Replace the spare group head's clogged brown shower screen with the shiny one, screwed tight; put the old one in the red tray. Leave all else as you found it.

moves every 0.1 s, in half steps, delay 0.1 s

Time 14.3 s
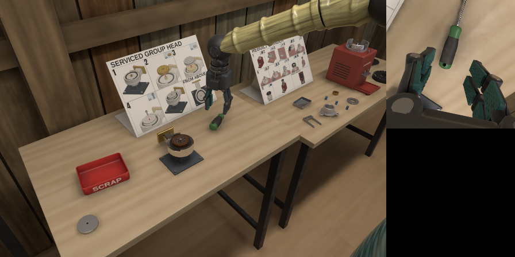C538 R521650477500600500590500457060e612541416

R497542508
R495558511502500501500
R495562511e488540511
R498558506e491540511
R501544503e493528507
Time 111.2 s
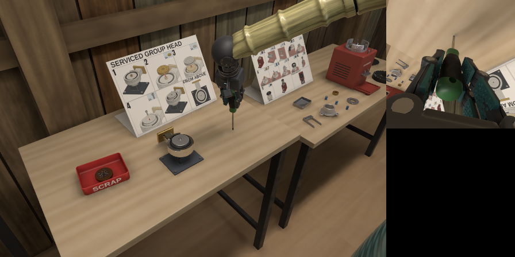C538 R534634465515594529412500547032e627528411

R502508501468500517500
R503506502481500512500e533536516
R502506501492500505490
R500506500
hold
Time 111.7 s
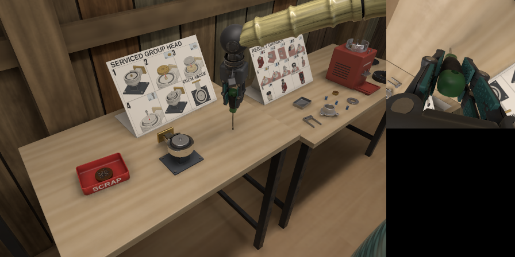C538 R534635465507599514412500547031e634535414

hold
hold
hold
R502504501
R500492500
R502480501
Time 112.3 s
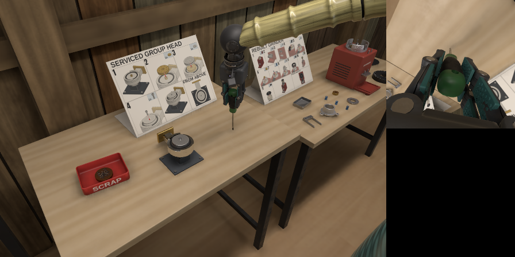C538 R534635465507599514412500547031e634535414

R500480500
hold
hold
hold
R496474495500496500500
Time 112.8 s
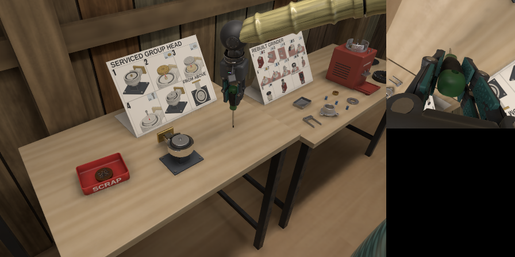C538 R534632465507599514412500547031e634533413

R487444487499488502500
R465422466494470501500e502478489
R443416448492450502500e493484493
R428414442490440501500e480486494
R420422440488438500500e464492496
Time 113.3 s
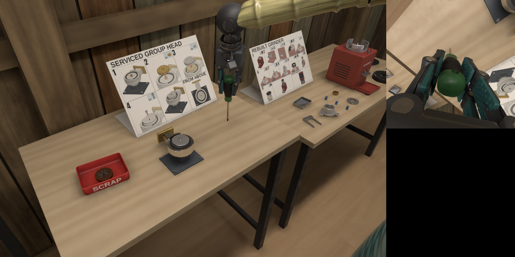C538 R525614457502599511402500520031e633528411

R409440435488436500500e445500501
R400458430488436500500e430506503
R396480429489438498500e416514501
R396494432490442496500e410520500
R415504444492454497500e420520499
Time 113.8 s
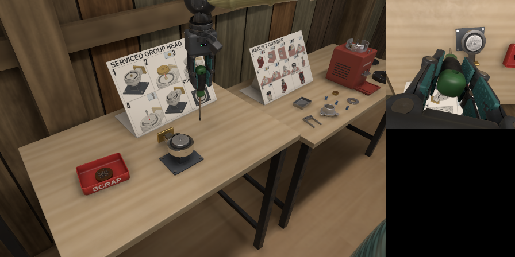C538 R498602438500600501408500460031e612530411

R437504460494468498500e442516499
R471504479497484501500
R493500493
hold
hold
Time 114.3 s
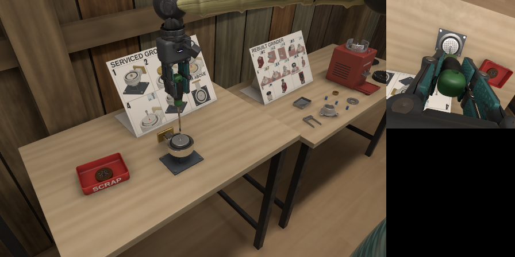C538 R487602431501600497418499442031e604532411

R499508502498526499500
R499516502498552499500
R500516500500560500500e499490494
R500516500500556500500e500492496
R500516500500536500500e499496497
